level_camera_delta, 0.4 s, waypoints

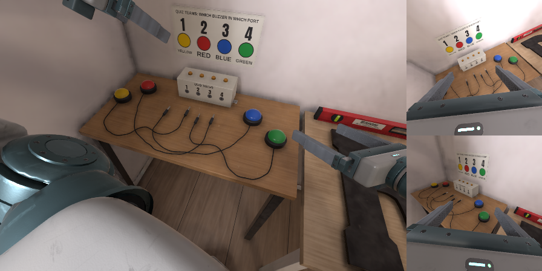R 291 359 311, -29 39 87, 96 12 26, 128. L -142 179 488, 40 67 62, 79 8 -60, 128. Base. Camera 641, 0 77 64, 100 0 0

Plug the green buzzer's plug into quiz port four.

R500500500500500500500 L518564539491492503483 B500500500
